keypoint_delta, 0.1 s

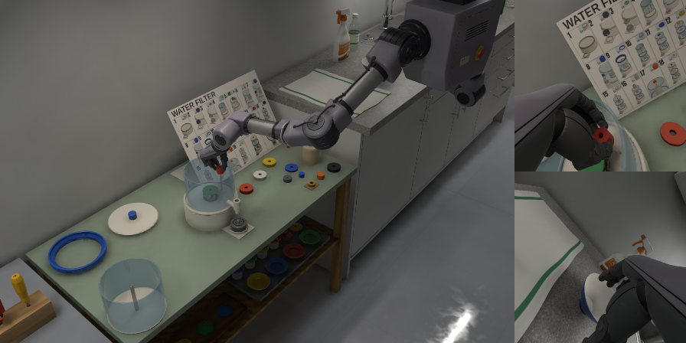R 577 930 2194, 6 95 31, -69 -18 70, 96, tips 15 -12 123, 26 105 124, 5 106 125, -16 106 122, -40 102 103. L -164 1060 1561, 15 98 8, 75 -6 -66, 17, tips 15 -32 124, 22 -63 125, 5 -64 125, -12 -42 56, -28 -40 51. Base. Camera 1245, -2 57 82, 100 3 0

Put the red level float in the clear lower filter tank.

R500500500 L500510500488502510511500490t502482494i499509497m500511496r500499500l500501501 B500500500
